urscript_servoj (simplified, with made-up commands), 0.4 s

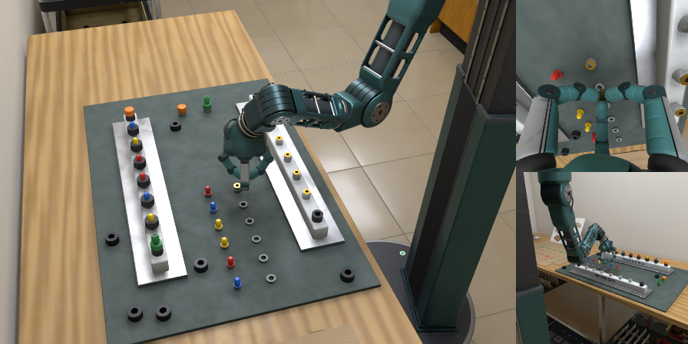R joints -32 18 100 -36 -96 -126, 467 169 930, 1 0 -100, -84 54 -1, 11, tips 0 -14 136, 12 7 136, -12 7 137. Torso joints 751. Base. Camera 468 1140 1804, -2 -75 -66, -100 3 0
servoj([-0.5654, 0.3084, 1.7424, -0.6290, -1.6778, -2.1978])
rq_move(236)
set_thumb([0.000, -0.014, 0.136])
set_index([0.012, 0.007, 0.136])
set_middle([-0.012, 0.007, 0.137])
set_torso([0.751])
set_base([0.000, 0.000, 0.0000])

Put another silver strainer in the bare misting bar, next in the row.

servoj([-0.3915, 0.1939, 2.0466, -0.6256, -1.8096, -2.3407])
rq_move(255)
set_thumb([0.000, -0.011, 0.134])
set_index([0.008, 0.005, 0.133])
set_middle([-0.008, 0.004, 0.134])
set_base([0.000, 0.000, -0.0005])
